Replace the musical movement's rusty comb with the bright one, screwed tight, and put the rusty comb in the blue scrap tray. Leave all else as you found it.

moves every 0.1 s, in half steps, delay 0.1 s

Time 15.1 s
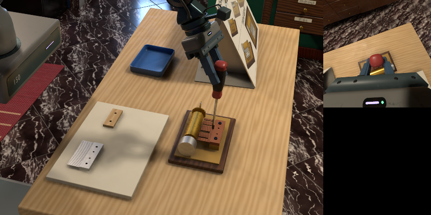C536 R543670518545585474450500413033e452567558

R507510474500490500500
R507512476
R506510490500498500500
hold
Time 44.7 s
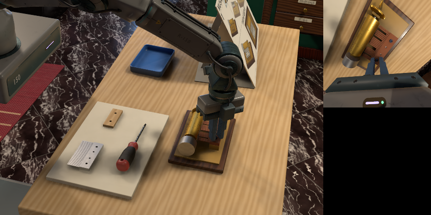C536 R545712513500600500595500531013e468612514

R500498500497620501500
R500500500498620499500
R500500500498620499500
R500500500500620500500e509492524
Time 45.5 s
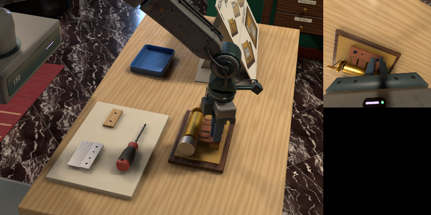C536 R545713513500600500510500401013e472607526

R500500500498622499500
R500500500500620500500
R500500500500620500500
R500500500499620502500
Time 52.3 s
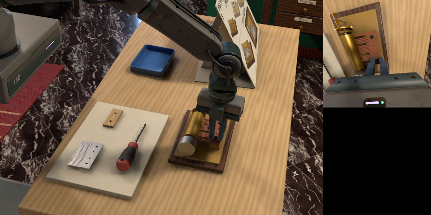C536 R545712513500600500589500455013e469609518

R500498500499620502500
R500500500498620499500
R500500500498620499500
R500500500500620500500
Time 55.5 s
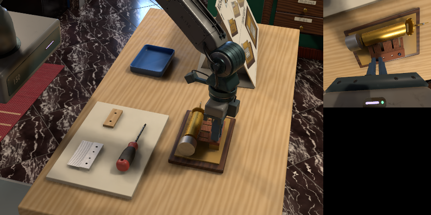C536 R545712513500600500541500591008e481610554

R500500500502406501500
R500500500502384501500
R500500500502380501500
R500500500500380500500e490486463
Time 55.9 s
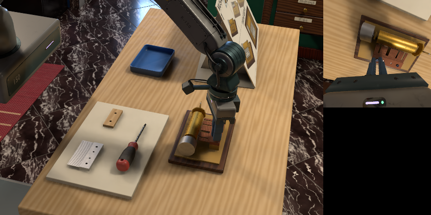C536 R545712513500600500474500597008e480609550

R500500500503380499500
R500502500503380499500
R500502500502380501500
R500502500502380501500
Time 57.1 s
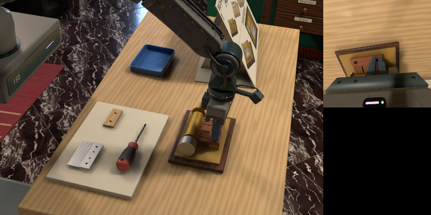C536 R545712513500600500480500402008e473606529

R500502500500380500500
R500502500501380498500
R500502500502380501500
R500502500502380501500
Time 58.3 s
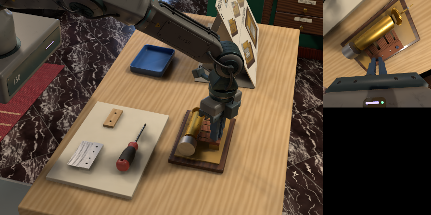C536 R545712513500600500561500579008e466614511

R500500500500388500500
R500500500502430501500
R500500500503474499500
hold
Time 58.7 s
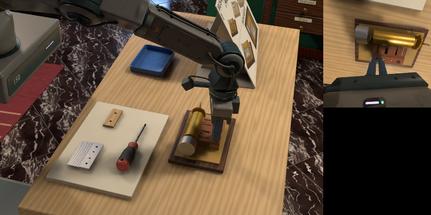C536 R545712513500600500501500600008e465617508

hold
R500500500499550502506
R500502500499600502500
R500502500498620499500
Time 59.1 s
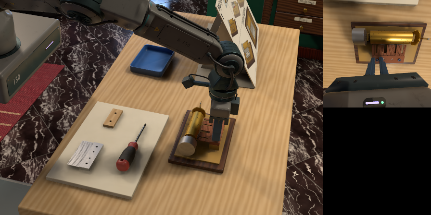C536 R545712513500600500525500597013e465616509

R500498500498620499500e505484515
R498498499500620500500
R500500500500620500500
R499500502499620502500
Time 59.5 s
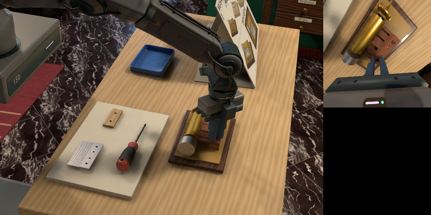C536 R545712513500600500591500542013e467613512

R499500502499620502500
R501500498498622499500
R500500500498622499500
R500500500499620502500
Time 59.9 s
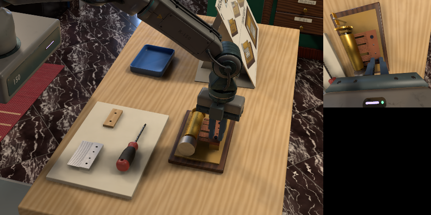C536 R545712513501600500589499455013e469609518

R500498500499620502500
R500500500500620500500
R500500500498620499500
R500500500499620502500
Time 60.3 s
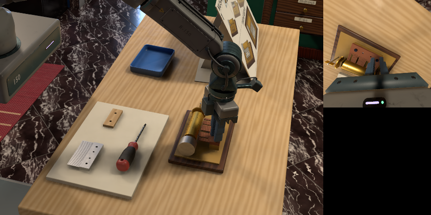C536 R545712513500600500521500402013e471607525

R500498500500620500500
R500500500498620499500
R500500500497620501500e508498529
R499500502499620502500
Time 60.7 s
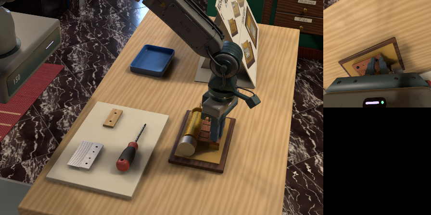C536 R545712513500600500437500423013e474606532

R498500499500620500500
R500500500498620499500
R500500500498620499500
R500500500498620499500
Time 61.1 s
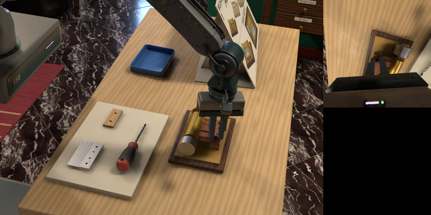C536 R545712513500600500400500501013e476606538

R500500500500620500500
R500500500500620500500
R500500500498620499500
R500498500497620501500
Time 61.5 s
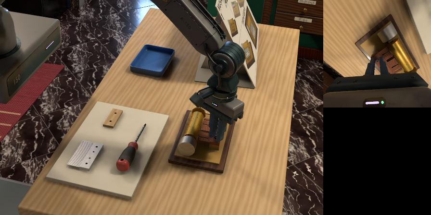C536 R545712513500600500438500578013e478607545

R500498500499620502500
R500500500498620499500
R500500500498612499500
R500500500498570499500
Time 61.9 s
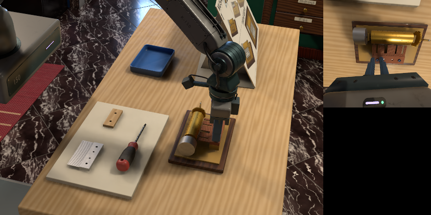C536 R545712513500600500522500598013e480609551

R500500500500526500500
hold
R500500500
R500500500500498500494
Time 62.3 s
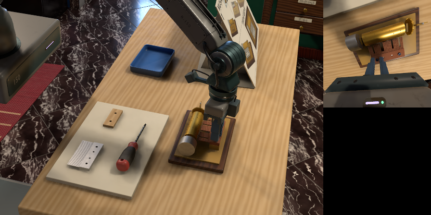C536 R545712513500600500542500591013e480610554

hold
R500500500500500500500
R500500500500500500497
hold
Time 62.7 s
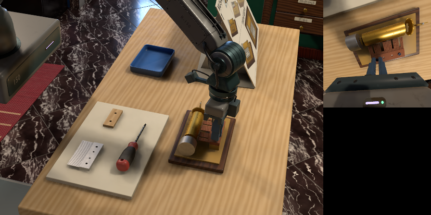C536 R545712513500600500541500591008e480610553

hold
R500500500500492500500
R500500500500452500500
R500500500500410500500
R498500499500390500500
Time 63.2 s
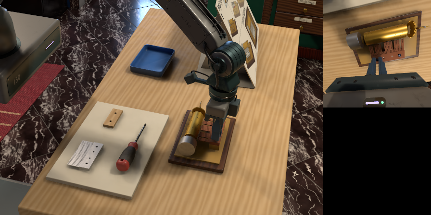C536 R545712513500600500528500596007e480610553

R498500499502384501500
R498500499502384501500
R498500499502384501500
R498500499502384501500
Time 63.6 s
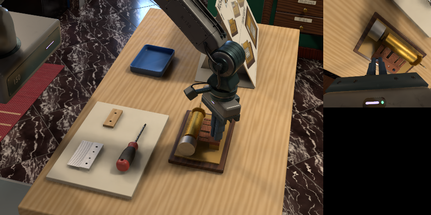C536 R545712514500600500447500585007e479607547

R498502499502384501500
R498502499502386501500e489496460
R500502500502386501500
R500502500502384501500
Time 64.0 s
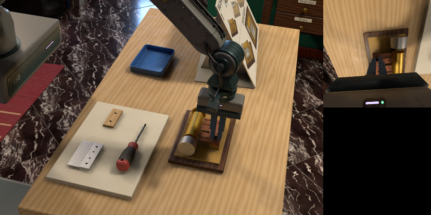C536 R545712514500600499401500515007e477606540

R501502498502384501500
R501502498502384501500
R501502498503384499500
R501502498503384499500
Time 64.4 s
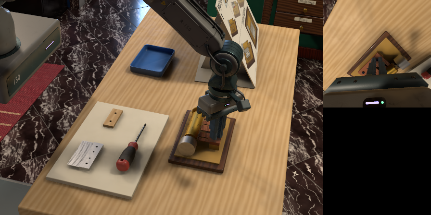C536 R545712513500600500424500435007e474605533

R501502498502384501500
R501502498500386500500
R500502500501386498500
R500502500501384498500
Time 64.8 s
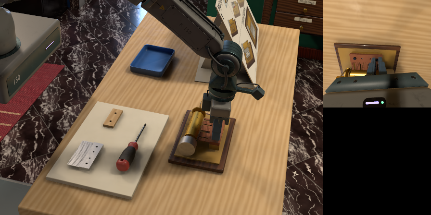C536 R545712513500600500500500400007e472606527

R500502500502384501500
R500502500502384501500
R502502501500384500500
R500502500500384500500
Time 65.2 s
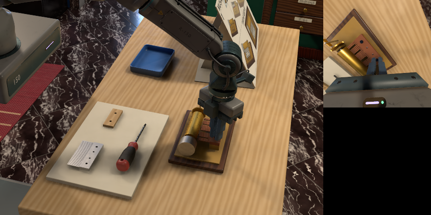C536 R545712513500600500576500434007e470608521

R500502500502392501500
R500502500503432499500
R500502500501476498500
hold
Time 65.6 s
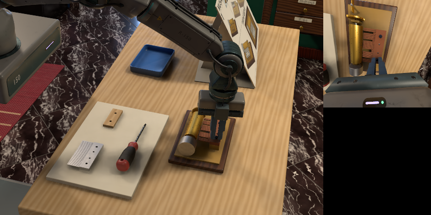C536 R545712513500600500600500500007e468611516

hold
R499492502
R499480502
R500458500
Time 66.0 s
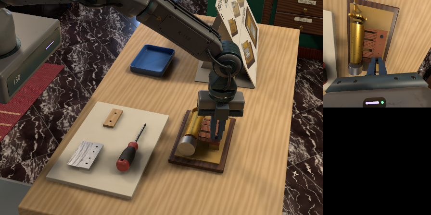C536 R545711513500600500600500502007e468610516

R492444498
R460450489e462444481
R423466481e444434468
R402482472
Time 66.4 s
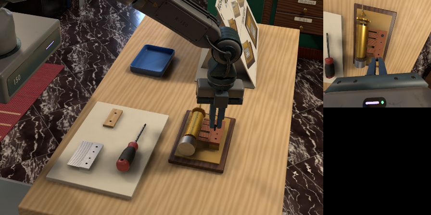C536 R542702513500600500600500502007e464602515

R396494474
R394500474
R395500473
R395500473
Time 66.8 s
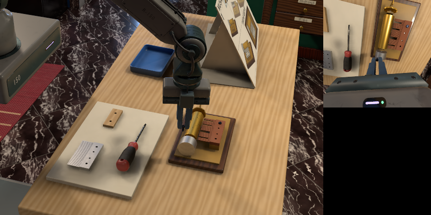C536 R520700507501600500600499502007e450588509

R395502473
R395502473
R395502473
R394500474
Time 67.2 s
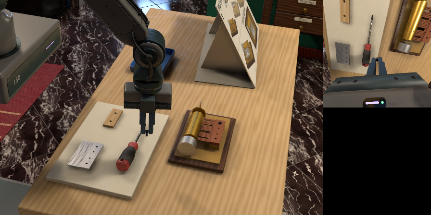C536 R497700501501600500600499502007e436578506

R394500474
R398506475
R407514476
R429532482
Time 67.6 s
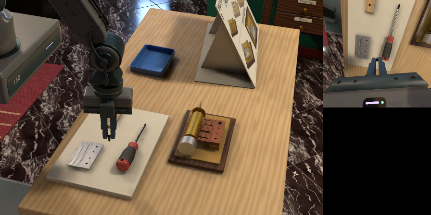C536 R475701495501600500600499502007e424571504

R454550488
R477556495
R494546499
R500526500
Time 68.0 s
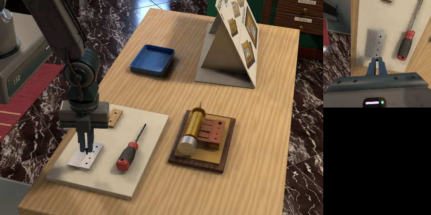C536 R463710492500600500600500502007e423574501

hold
hold
hold
hold
R499512497
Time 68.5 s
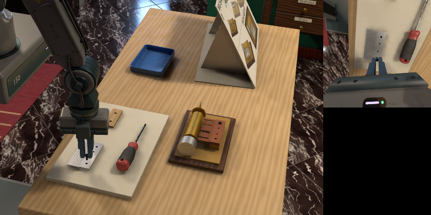C536 R464713492500600500600500502007e425576500

R498522496
R498522496
R499516497
R500508500
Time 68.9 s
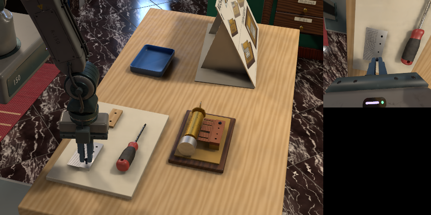C536 R463717491500600500600500502007e427579499

hold
hold
hold
R500500500500500500509
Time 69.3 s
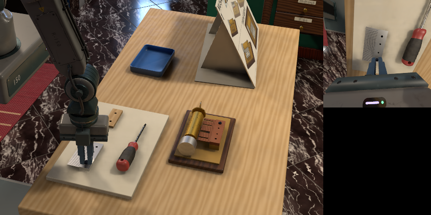C536 R463718491500600500600500502007e428579499

hold
hold
hold
R500484500
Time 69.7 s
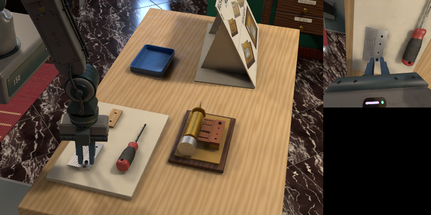C536 R463718491500600500600500502016e428579499

R500460500
R507440504500514500500
R523436509500538500500
R541452518500566500500
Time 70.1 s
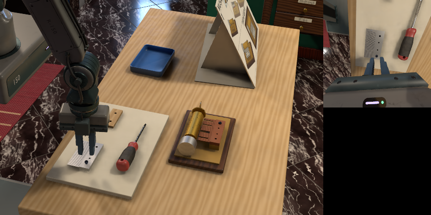C536 R464709492500600500600500494016e423574501

R555478525500590500500
R563494527501604503500
R565500528499610502500
R565500528500610500500
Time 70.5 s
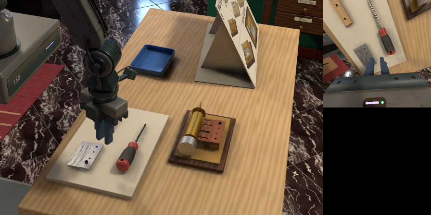C536 R476704497500600500574500433016e431571510

R565500528500610500500
R565500528499610502500
R565500528497610501500
R565500528498610499500
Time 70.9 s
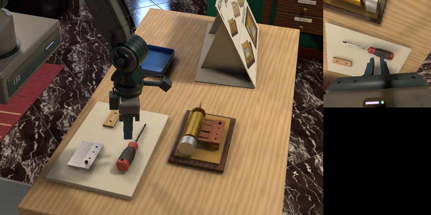C536 R490704503500600500501500400016e444572521

R565500528498610499500
R565500528500610500500
R564500530500610500500
R563500527497610501500e545524556
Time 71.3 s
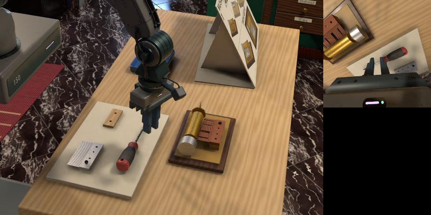C536 R504704510500600501427500431016e455576533

R565500528497610501500
R565500528498610499500
R565500528498612499500
R565500528498612499500
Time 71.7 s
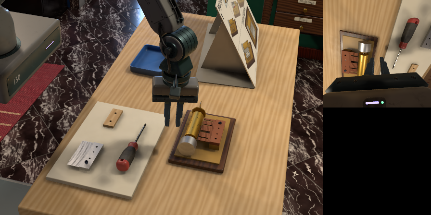C536 R518704516500600500400500506016e465582546

R565500528498610499500
R565500528498610499500
R565500528498610499500
R565502528498610499500
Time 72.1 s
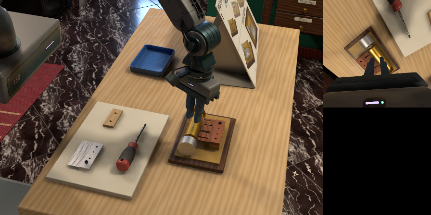C536 R532704522500600500437500578016e472591559

R565502528498610499500
R561502526498602499500
R552504523499588497500
R537514516499564497500
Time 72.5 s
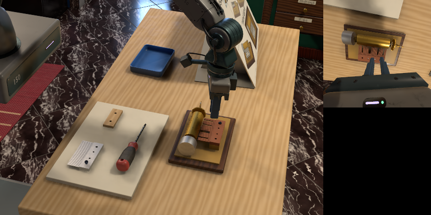C536 R545704528499600500509500600016e478604567

R519530507500534500500
R505532503500514500500
R500518500
hold
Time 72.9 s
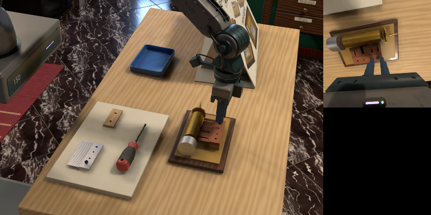C536 R549710530500600500532500595016e481611568

hold
hold
R499512502
R501522503
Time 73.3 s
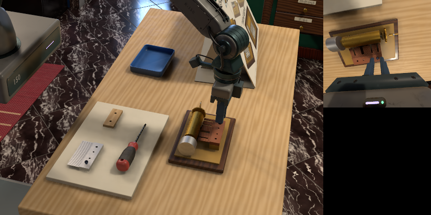C536 R549710530500600500532500595016e481611568

R502520501
hold
hold
hold
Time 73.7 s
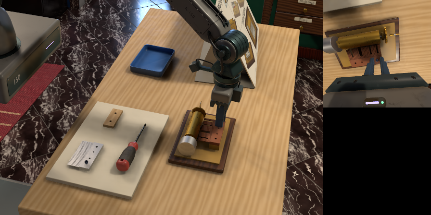C536 R549713530500600500532500595016e482614568

R500500500500500500491
hold
hold
R500500500500500500497
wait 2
R500500500500492500500
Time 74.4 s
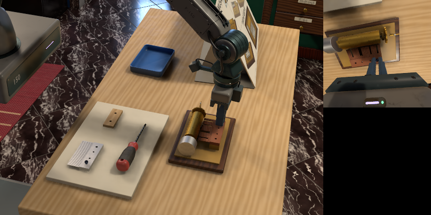C536 R549713530500600500532500595008e482614568

R500500500500450500500
R500500500502406501500
R500500500502384501500
R500500500502380501500
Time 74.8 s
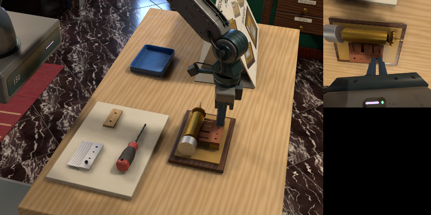C536 R549713530500600500497500600008e481612566

R500500500502380501500
R500500500503380499500
R500500500503378499500
R498500499502378501500
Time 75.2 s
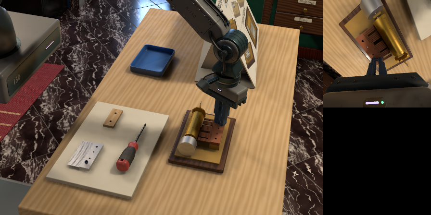C536 R549713530500600500420500561008e480609560

R498500499502380501500
R500500500502380501500
R500500500502380501500
R500500500502380501500
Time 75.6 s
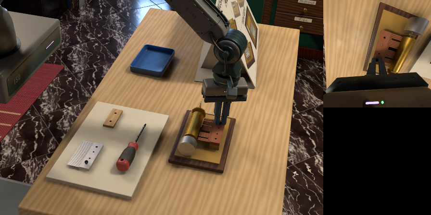C536 R549713530500600500403500475008e479607553

R500500500502380501500
R500500500502380501500
R500500500502380501500
R499500502502380501500
